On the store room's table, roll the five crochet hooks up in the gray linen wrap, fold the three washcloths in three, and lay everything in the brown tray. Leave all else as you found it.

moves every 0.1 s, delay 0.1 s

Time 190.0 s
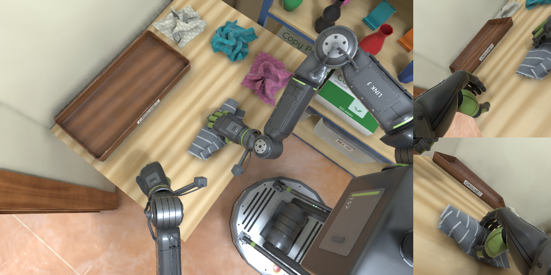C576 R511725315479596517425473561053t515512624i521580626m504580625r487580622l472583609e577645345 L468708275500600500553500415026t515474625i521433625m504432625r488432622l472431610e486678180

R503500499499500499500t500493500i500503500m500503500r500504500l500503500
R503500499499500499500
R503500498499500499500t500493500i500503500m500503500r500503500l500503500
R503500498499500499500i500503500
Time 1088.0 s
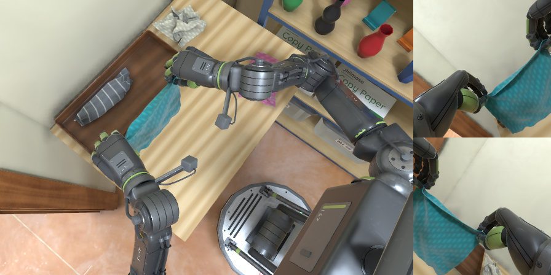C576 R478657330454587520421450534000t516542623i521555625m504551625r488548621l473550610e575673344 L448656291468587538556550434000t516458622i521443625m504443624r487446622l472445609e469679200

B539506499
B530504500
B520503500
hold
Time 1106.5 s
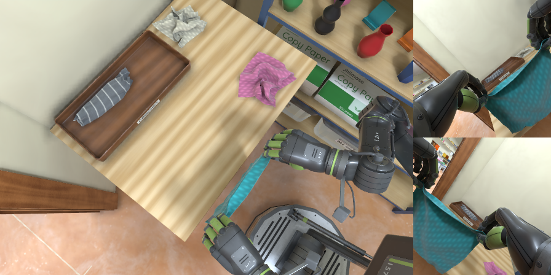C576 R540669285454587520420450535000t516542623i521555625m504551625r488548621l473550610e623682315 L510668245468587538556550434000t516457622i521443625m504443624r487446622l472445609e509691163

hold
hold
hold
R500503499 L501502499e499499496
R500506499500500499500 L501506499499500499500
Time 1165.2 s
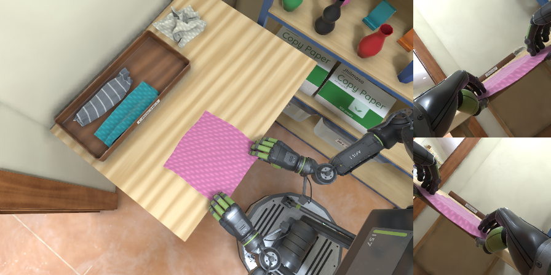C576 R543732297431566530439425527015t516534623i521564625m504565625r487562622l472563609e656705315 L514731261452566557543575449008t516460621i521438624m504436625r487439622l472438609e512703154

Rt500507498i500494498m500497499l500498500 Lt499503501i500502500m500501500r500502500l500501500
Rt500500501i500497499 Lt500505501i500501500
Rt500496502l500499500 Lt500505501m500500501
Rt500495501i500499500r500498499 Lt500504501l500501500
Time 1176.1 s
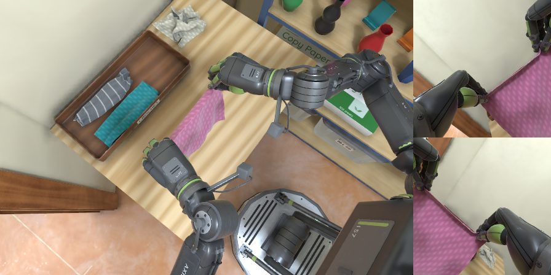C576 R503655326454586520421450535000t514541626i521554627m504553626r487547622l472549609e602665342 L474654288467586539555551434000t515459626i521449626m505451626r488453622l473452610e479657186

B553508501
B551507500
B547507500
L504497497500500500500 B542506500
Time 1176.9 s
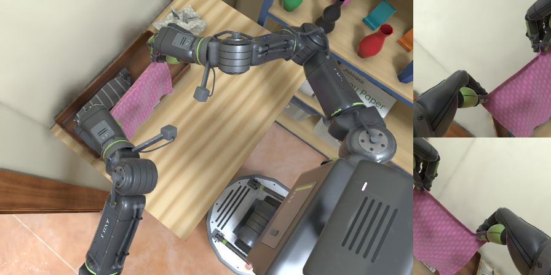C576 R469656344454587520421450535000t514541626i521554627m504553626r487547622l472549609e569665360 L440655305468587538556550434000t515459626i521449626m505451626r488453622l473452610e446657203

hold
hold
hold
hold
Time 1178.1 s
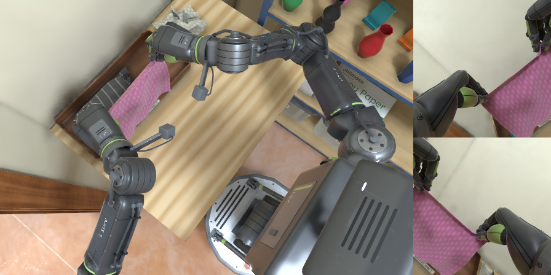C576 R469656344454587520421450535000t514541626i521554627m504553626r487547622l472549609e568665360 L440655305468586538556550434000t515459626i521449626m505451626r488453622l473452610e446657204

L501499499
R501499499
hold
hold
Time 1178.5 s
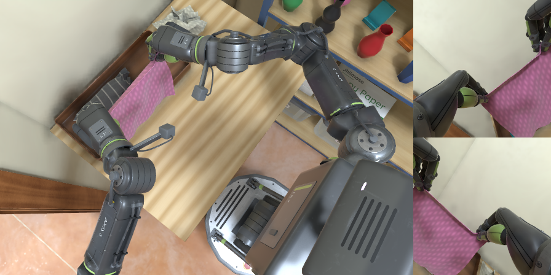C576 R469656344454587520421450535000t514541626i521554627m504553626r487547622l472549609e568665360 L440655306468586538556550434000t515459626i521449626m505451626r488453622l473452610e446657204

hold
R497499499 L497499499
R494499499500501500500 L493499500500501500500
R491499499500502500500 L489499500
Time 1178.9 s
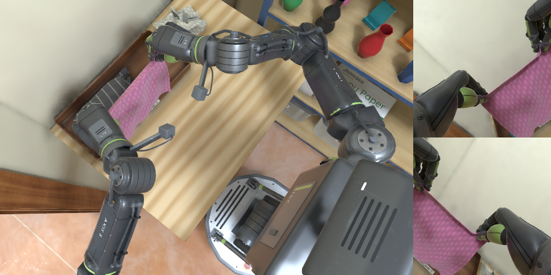C576 R468656344454587520421450535000t514541626i521554627m504553626r487547622l472549609e566665359 L439655306468586538556550434000t515459626i521449626m505451626r488453622l473452610e446657203

R489499500500503500500 L487499500500501500500
R487499500500503499500 L486499501500501500500
R486499501500503499500 L485499502500501500500
R485499502 L484500503500501500500
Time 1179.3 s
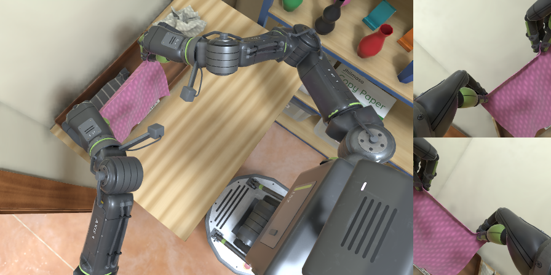C576 R463656344455587521422451538000t514542626i521554627m504553626r487547622l472549609e562664358 L434655306468587539555550433000t515459626i521449626m505451626r488453622l473452610e446657202

R484500503500502500500 L483500504499501500500
R483500504500502500500 L482500505
R483500506500502500500 L482499506500501500500
R485501508 L483500508500501499500
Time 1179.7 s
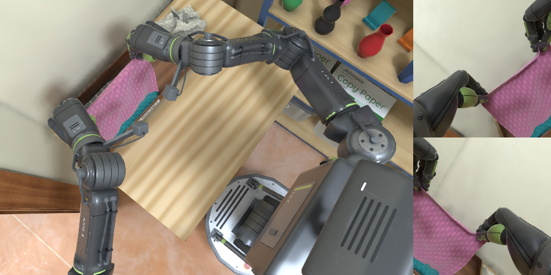C576 R456656346457587522423451540000t514542626i521554627m504553626r487547622l472549609e556664355 L426655308469587538554549432000t515459626i521449626m505451626r488453622l473452610e446657203

R486502510500501499500 L484501510
R486503511 L485502511
R487504510 L485504511499500500500
R488506509500500500500 L486507510
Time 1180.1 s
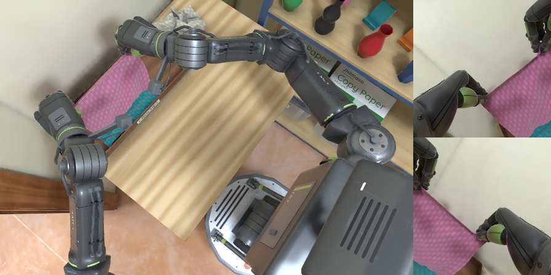C576 R449658350458588522422453542000t514542626i521554627m504553626r487547622l472549609e552663353 L419656313471588538554548431000t515459626i521449626m505451626r488453622l473452610e446657207

R489507509 L487507509e501498509
R490508508 L489509508500500500500
R492509507500500500500 L491508507
R494509505e497501498 L493509505
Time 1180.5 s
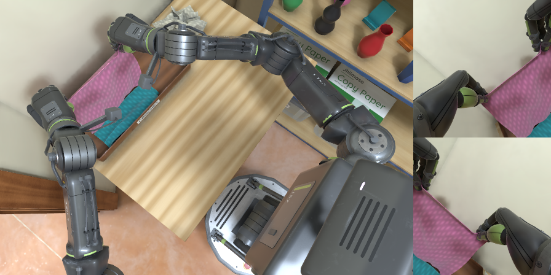C576 R444661354459588522422453542000t514542626i521554627m504553626r487547622l472549609e549664352 L413660317471588537554547430000t515459626i521449626m505451626r488453622l473452610e447657210

R496509504e499501499 L495510504
R498508503 L497509502
R500508501 L498508501
R500504500
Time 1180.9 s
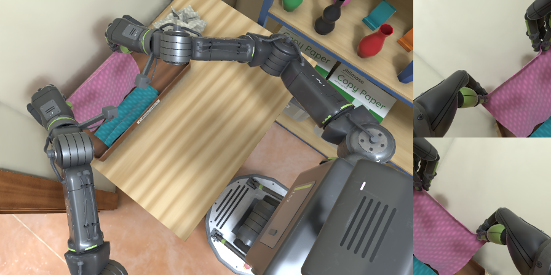C576 R441666356459588522422453542000t514542626i521554627m504553626r487547622l472549609e549666351 L410665319471588537554547430000t515459626i521449626m505451626r488453622l473452610e447659212

L501500500
hold
hold
L501499499
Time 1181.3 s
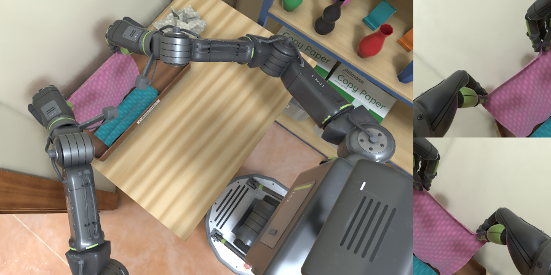C576 R441667356458588522422453542000t514542626i521554627m504553626r487547622l472549609e549666351 L409666320471588537554547430000t515459626i521449626m505451626r488453622l473452610e447660212

hold
R502498500
R502497499
hold
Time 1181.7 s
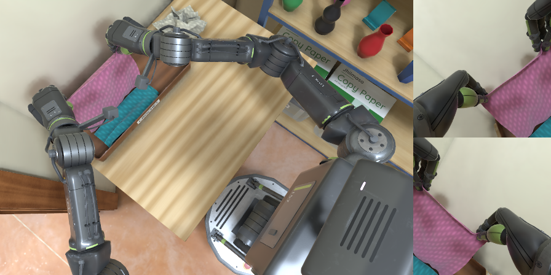C576 R441667356458588522422453542000t514542626i521554627m504553626r487547622l472549609e549666351 L409666320471588537554547430000t515459626i521449626m505451626r488453622l473452610e447660212

hold
hold
hold
hold
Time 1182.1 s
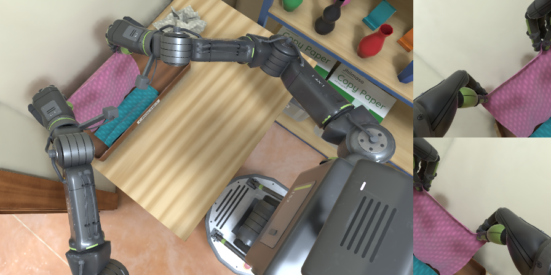C576 R441666356458588522422453542000t514542626i521554627m504553626r487547622l472549609e549666351 L409666320471588537554547430000t515459626i521449626m505451626r488453622l473452610e447660212

R502499500
hold
hold
hold
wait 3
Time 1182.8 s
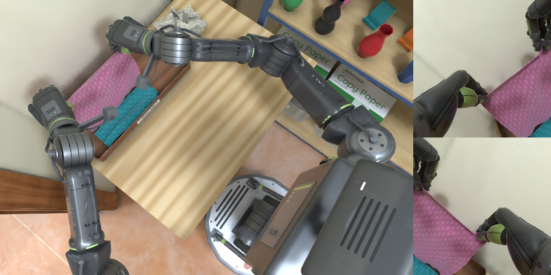C576 R441666356458588522422453542000t514542626i521554627m504553626r487547622l472549609e549666351 L409666320471588537554547430000t515459626i521449626m505451626r488453622l473452610e447660212

hold
R502500499 L502500498
R504501497 L504501497
R505502496 L505502496
R506502496 L505502496
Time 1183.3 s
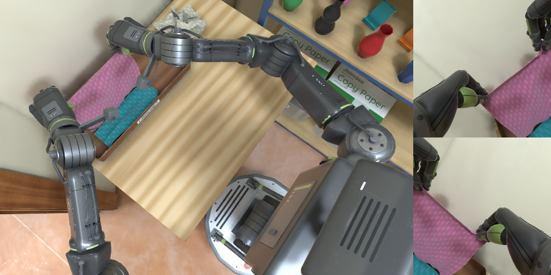C576 R442667355458588522422453542000t514542626i521554627m504553626r487547622l472549609e550666352 L410666319471588537554547430000t515459626i521449626m505451626r488453622l473452610e447660211

R506502496 L506502495
R506503496 L507502495
R507503495 L507503494
R508503495 L507503494
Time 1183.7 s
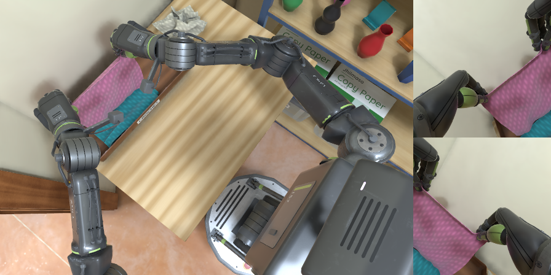C576 R444668354458588522422453542000t514542626i521554627m504553626r487547622l472549609e551668352 L412668318471588538554547430000t515459626i521449626m505451626r488453622l473452610e447661209

R509502494 L508503494
R509503494500500499500 L509503494499500500500
R509503494 L509502493
R509503494 L509502493
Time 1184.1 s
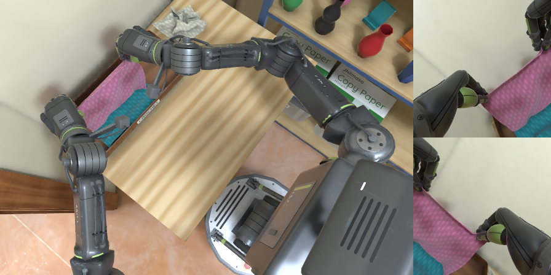C576 R447670352459588522422453542000t514542626i521554627m504553626r487547622l472549609e553669353 L415670315471588537554547430000t515459626i521449626m505451626r488453622l473452610e447663207

R510503493 L509503493499500499500
R510503493499500499500 L509504493
R509504493 L509504493
R509504493 L509505493
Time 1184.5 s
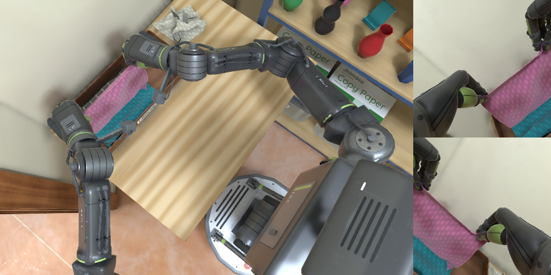C576 R451672349459589522422454542000t514542626i521554627m504553626r487547622l472549609e556671354 L419671313472589536554546430000t515459626i521449626m505451626r488453622l473452610e447664204

R509505494500500499500 L509505493499500499500
R509506494 L509505494
R508507494499500499500 L508506494
R507507495 L507507494499500499500
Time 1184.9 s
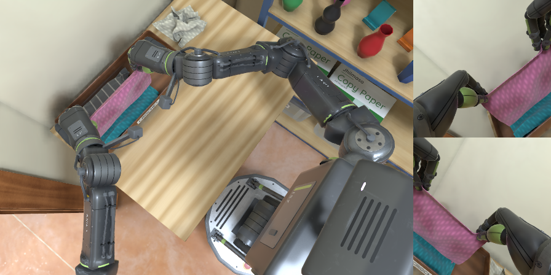C576 R454674346460589521421455542000t514542626i521554627m504553626r487547622l472549609e558673354 L422674310473589536555545430000t515459626i521449626m505451626r488453622l473452610e447666202

R507506495500500499500e504500502 L507507495
R507506495500500498500 L507506495499500499500
R507506496 L506506495
R506506496499500499500 L506506496499500500500
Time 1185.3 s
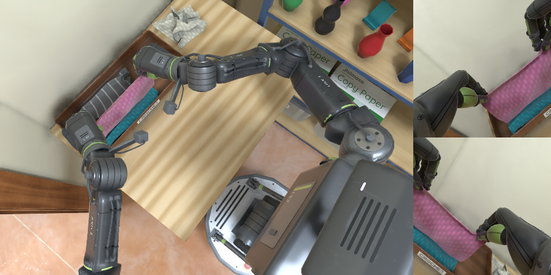C576 R457678344462590520420457542000t514542626i521554627m504553626r487547622l472549609e560674355 L425677308474590535556543429000t515459626i521449626m505451626r488453622l473452610e447668199

R505506497 L505506496498500500500
R505505497500500499500 L504505496
R504505497500500499500 L504505497499500499500
R504505497 L504505497
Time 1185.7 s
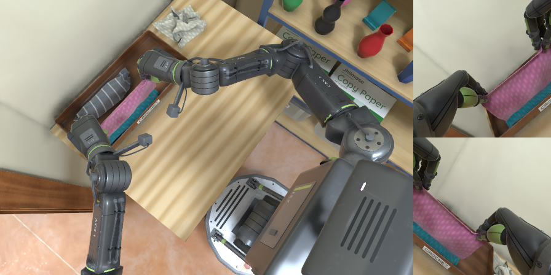C576 R459681343463591520420458543000t514542626i521554627m504553626r487547622l472549609e561675355 L427680306474591533556542428000t515459626i521449626m505451626r488453622l473452610e447669199

R504504498499500499500 L504504497
R503503498 L503502498
L502501499499500500500
hold
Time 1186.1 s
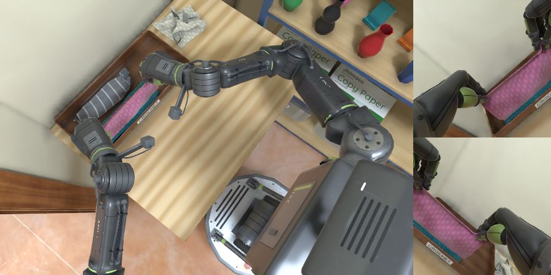C576 R460683342464591519419459543000t514542626i521554627m504553626r487547622l472549609e562676355 L428682305475591533556541428000t515459626i521449626m505451626r488453622l473452610e447670198

hold
hold
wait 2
L501497500
hold
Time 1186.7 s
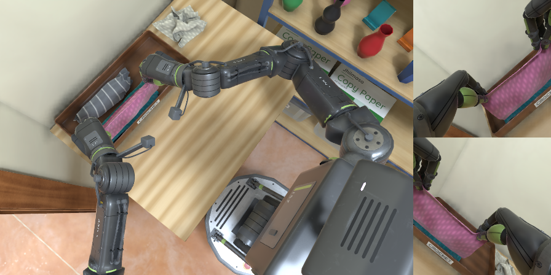C576 R460683342464591519419459543000t514542626i521554627m504553626r487547622l472549609e562676355 L428683306475591532556541428000t515459626i521449626m505451626r488453622l473452610e447670198

hold
hold
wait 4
R500500501 L500500500
R499501502 L498502501
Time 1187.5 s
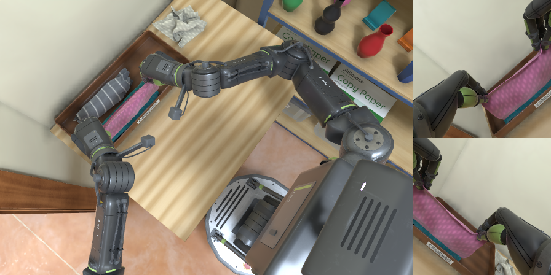C576 R460683342464591519419459543000t514542626i521554627m504553626r487547622l472549609e562676355 L428682306475591532556541428000t515459626i521449626m505451626r488453622l473452610e447670198

R498503502 L497503502
R497503502 L497503502
R496503503500500499500 L497503502500500499500
R496504503 L496503503e500498504
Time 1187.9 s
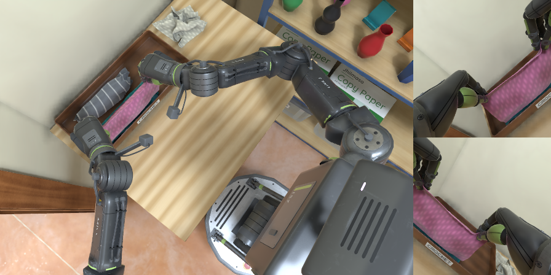C576 R458685343464591519419459543000t514542626i521554627m504553626r487547622l472549609e561677354 L427684307475591532556541428000t515459626i521449626m505451626r488453622l473452610e447670199

R496504504 L495504504499500500500e500498505
R496504504 L495504504e500499504
R495505504500500499500 L495505504
R494505505 L494504504500500499500
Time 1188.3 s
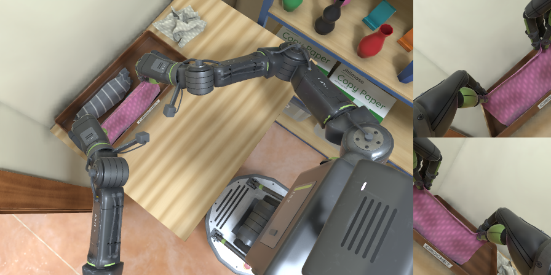C576 R456687345465592519419460543000t514542626i521554627m504553626r487547622l472549609e561677354 L424686309476592531556539427000t515459626i521449626m505451626r488453622l473452610e448670200

R494505505499500499500 L494505504499500499500
R494505505 L494506504
R494505505499501499500 L493506505499500499500
R493505505 L493506505499500499500
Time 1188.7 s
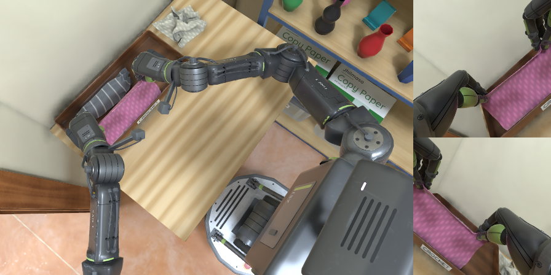C576 R453690347467593517418463544000t514542626i521554627m504553626r487547622l472549609e558678353 L421690311477593530557537427000t515459626i521449626m505451626r488453622l473452610e448671203

R493506506500500499500 L493505505499500499500
R494506506500500498500 L493505505499500499500
R493505505 L493505505499500500500
R493505505499500499500 L493506505499500500500
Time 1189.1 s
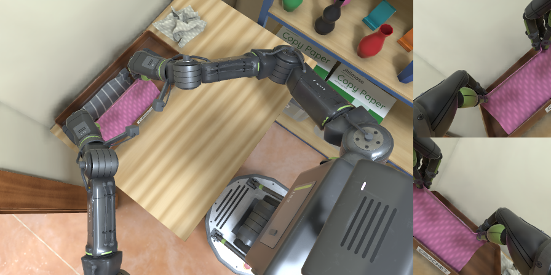C576 R450693350469593517418465544000t514542626i521554627m504553626r487547622l472549609e557678352 L418692313478593528557536426000t515459626i521449626m505451626r488453622l473452610e448671205

R494507506499500499500 L493507505498500499500
R494506506499500499500 L494506505
R494506505 L494505505499500499500
R494505505500500499500 L494506504
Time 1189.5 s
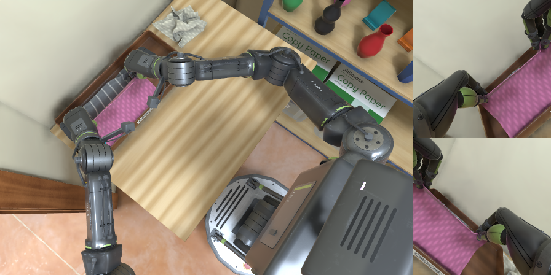C576 R446696352470594515417467545000t514542626i521554627m504553626r487547622l472549609e554678350 L415695316480594527558533425000t515459626i521449626m505451626r488453622l473452610e449671209

R494506505500500499500 L494505504
R494505505500500499500 L494505504499500500500
R495505504499500499500 L494505504
R495504504499500499500 L495505504499500499500
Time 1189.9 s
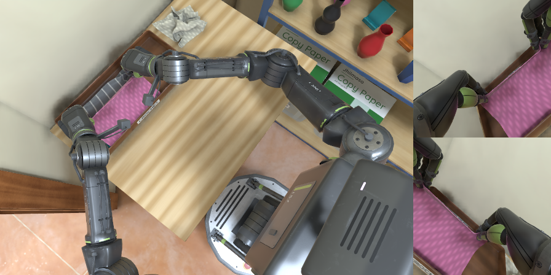C576 R443699354472595515416468545000t514542626i521554627m504553626r487547622l472549609e552678349 L412698318481595525558532425000t515459626i521449626m505451626r488453622l473452610e449671212

R496504504 L496504503499500499500
R496504503500500499500 L496503503
R497504503 L496503503
R497503503 L496503502499500500500
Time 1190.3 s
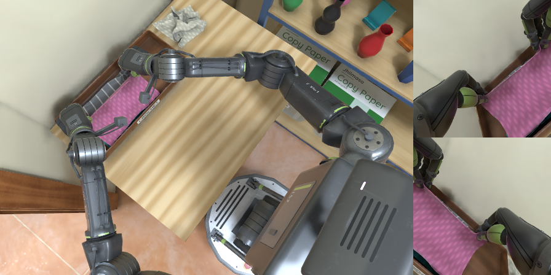C576 R441702356473595514416470545000t514542626i521554627m504553626r487547622l472549609e550678348 L409701320482595524558530425000t515459626i521449626m505451626r488453622l473452610e450671215

R498502502500500499500 L497503502
R498502502 L498501501
L499500500
hold
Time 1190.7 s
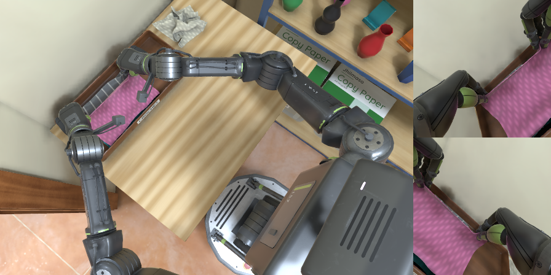C576 R440703357474596514415471545000t514542626i521554627m504553626r487547622l472549609e549678347 L408702321482595523558530424000t515459626i521449626m505451626r488453622l473452610e450671216

L501499499
hold
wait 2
R502501499 L502501499499499499500
R502503499 L503503498
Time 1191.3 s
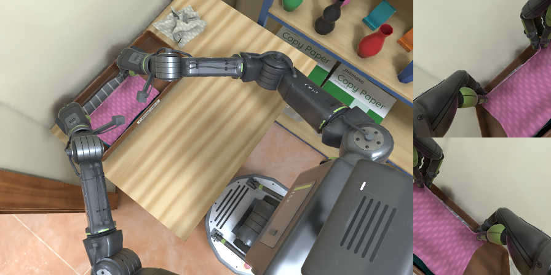C576 R440703357474596514416471545000t514542626i521554627m504553626r487547622l472549609e548678347 L408702321482596523558530424000t515459626i521449626m505451626r488453622l473452610e450672217

R503504499499500499500 L504504497
R504505498 L504505496
R505506496500499499500 L505505496499499499500
R506506496500499498500 L506505495498499499500
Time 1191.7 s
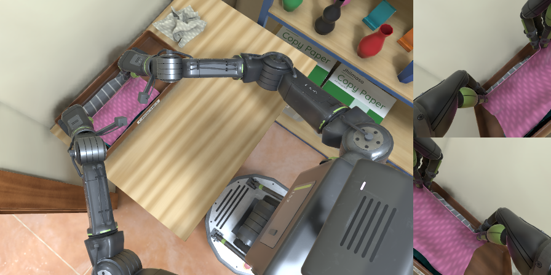C576 R441705356475596513415472545000t514542626i521554627m504553626r487547622l472549609e549679347 L409705320483596522559528425000t515459626i521449626m505451626r488453622l473452610e451673216

R507505496499500498500e502499502 L507504495498500499500
R508504494499500498500 L508505494498500499500
R509503494499500498500 L509504493498500498500
R509504494499500498500 L509504493498500498500e499499496
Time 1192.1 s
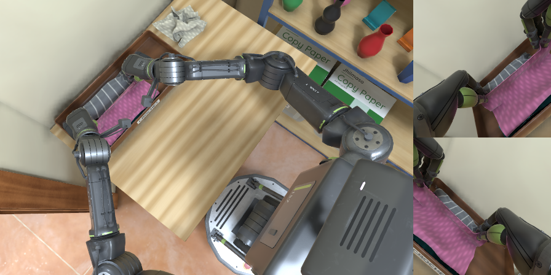C576 R443708354478597512414475545000t514542626i521554627m504553626r487547622l472549609e551679348 L412707318484597520560525424000t515459626i521449626m505451626r488453622l473452610e451674214

R509504494499500498500 L509504493498500498500e499499496
R508504494499499497500 L508504493498500499500e499500497
R508505495499499497500 L508505494498500499500
R507504495499499498500 L508504494498500499500
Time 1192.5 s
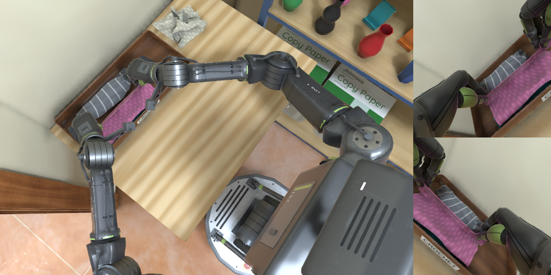C576 R447711351481598510413479544000t514542626i521554627m504553626r487547622l472549609e553680349 L416710315487598517561521424000t515459626i521449626m504451627r488453622l473452610e450674212

R507503495499499498500 L507503495498501498500
R507503496499499498500 L506503495
R506503496 L505502496498500499500
R504502497499500499500 L504502496
